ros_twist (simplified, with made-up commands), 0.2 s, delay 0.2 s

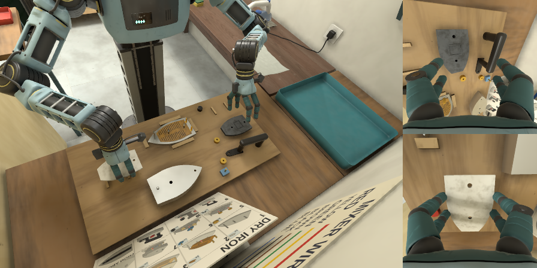R 481 -273 884, 1 0 -100, 100 0 1, 77, tips 19 -47 131, 19 47 131, -19 47 131, -19 -46 131. L 491 195 934, 42 -4 -91, 91 1 42, 92, tips 19 54 131, 19 -54 131, -19 -54 131, -19 54 131. Base. Camera 803 -249 1507, -42 36 -83, 49 86 13

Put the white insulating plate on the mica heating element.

right_twist: {linear: {x: -0.083, y: 0.240, z: 0.032}, angular: {x: 0.00, y: 0.00, z: 0.00}}
right_gripper: {position: 0.062}
right_thumb: {thumb_x: 0.000, thumb_y: 0.000, thumb_z: 0.000}
right_index: {index_x: 0.000, index_y: 0.000, index_z: 0.000}
right_middle: {middle_x: 0.000, middle_y: 0.000, middle_z: 0.000}
right_ring: {ring_x: 0.000, ring_y: 0.000, ring_z: 0.000}
left_twist: {linear: {x: 0.000, y: 0.000, z: 0.000}, angular: {x: 0.00, y: 0.00, z: 0.00}}
left_gripper: {position: 0.093}
left_thumb: {thumb_x: 0.000, thumb_y: 0.000, thumb_z: 0.000}
left_index: {index_x: 0.000, index_y: 0.000, index_z: 0.000}
left_middle: {middle_x: 0.000, middle_y: 0.000, middle_z: 0.000}
left_ring: {ring_x: 0.000, ring_y: 0.000, ring_z: 0.000}
cmd_vel: {linear: {x: 0.000, y: 0.000}, angular: {z: 0.00}}
